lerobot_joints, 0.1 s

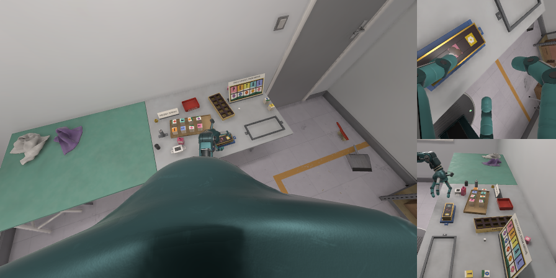R joints 7 1 96 -5 -60 121, 467 -152 139, 12 -65 -75, -78 -53 33, 87, tips 0 -56 153, 43 25 153, -43 25 153. Torso joints 843. Base. Camera 93 -9 918, 45 -6 -89, -14 -99 0
{"j1.pos": 7.5, "j2.pos": 1.1, "j3.pos": 96.3, "j4.pos": -5.3, "j5.pos": -59.6, "j6.pos": 120.5, "grip.pos": 59, "thumb_x.pos": 0.0, "thumb_y.pos": -56.0, "thumb_z.pos": 152.9, "index_x.pos": 43.0, "index_y.pos": 24.8, "index_z.pos": 152.7, "middle_x.pos": -42.7, "middle_y.pos": 24.7, "middle_z.pos": 152.7, "t1.pos": 843.3, "forward.pos": 0.0, "left.pos": 0.0, "turn_left.pos": 0.0}

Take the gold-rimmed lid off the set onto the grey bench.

{"j1.pos": 2.2, "j2.pos": 2.8, "j3.pos": 95.2, "j4.pos": -8.2, "j5.pos": -61.4, "j6.pos": 127.1, "grip.pos": 58, "thumb_x.pos": 0.0, "thumb_y.pos": -52.7, "thumb_z.pos": 152.9, "index_x.pos": 44.1, "index_y.pos": 25.0, "index_z.pos": 152.9, "middle_x.pos": -44.0, "middle_y.pos": 26.0, "middle_z.pos": 152.8, "t1.pos": 843.3, "forward.pos": 0.0, "left.pos": 0.0, "turn_left.pos": 0.0}
